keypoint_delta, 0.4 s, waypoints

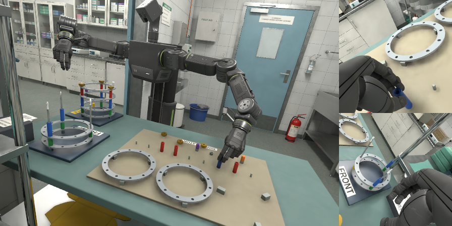R -439 140 860, 0 100 0, 19 0 -98, 30, tips 13 18 105, 19 60 106, 6 61 105, -9 34 55, -18 33 50. L 233 346 592, -25 96 9, 33 0 95, 6, tips 13 -31 104, 20 -50 105, 5 -50 105, -8 -34 48, -18 -35 43. Base. Camera 400, 4 33 94, 99 -13 0

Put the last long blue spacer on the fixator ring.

R500500500t500500500i500501499m500500501r500500500l500500500 L479450503501501494504501506t499490497i499505498m500506497r499499499l500501501 B500500500
